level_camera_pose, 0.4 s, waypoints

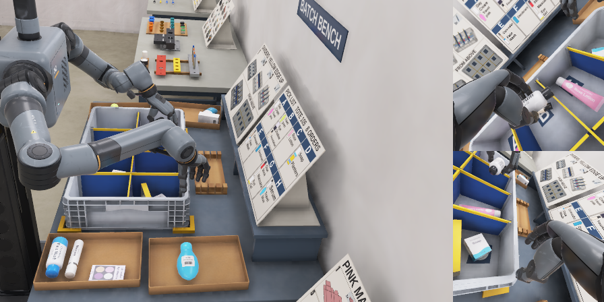R -42 818 1124, 2 100 -2, 39 1 92, 55, tips 16 11 124, 27 82 125, 6 82 125, -16 82 121. L -171 809 1424, -9 100 0, -99 -9 10, 33, tips 17 -23 123, 26 -72 125, 6 -72 125, -15 -71 121. Base. Camera 972, 5 52 85, 100 -9 0
R490705531502600498539501592055t500500500i500500500m500500500r500500500 L457702606491600500401491510033t500500500i500500500m500500500r500500500 B500500500

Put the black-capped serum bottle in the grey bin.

R496705509496600504574501568055 L444702579481598503403481518018t501483496i499510498m500505499r500503499
